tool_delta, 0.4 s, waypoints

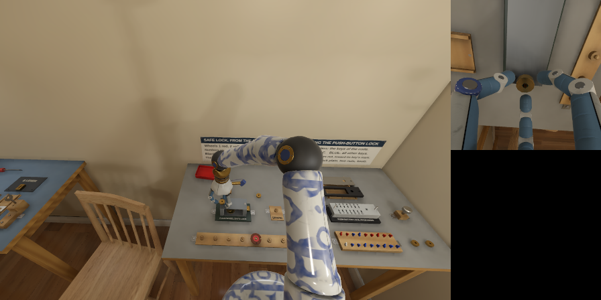R -15 713 493, 0 100 -1, -42 -1 -91, 35, tips 0 -25 147, 22 13 146, -23 13 147. Base. Camera 806, 0 64 77, 100 0 0

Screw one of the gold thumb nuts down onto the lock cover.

R499499501501501395500i500500500m500500500 B500500500
